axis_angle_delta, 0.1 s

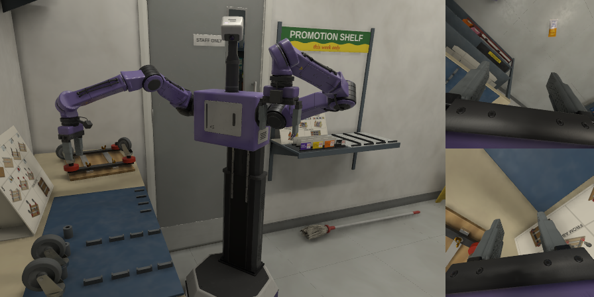R 608 -401 174, 0 0 -100, 93 38 0, 56. L 434 392 358, 0 0 -100, 0 100 0, 94. Base. Camera 1304 734 550, -82 -51 -27, -53 85 2

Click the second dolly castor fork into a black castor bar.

right position: 0.2 0.0 -0.1; rotation: -0.10 0.99 -0.03 0.2
left position: 0.2 0.0 -0.1; rotation: -0.02 1.00 -0.07 0.2
base: 4.4 0.2 5.1
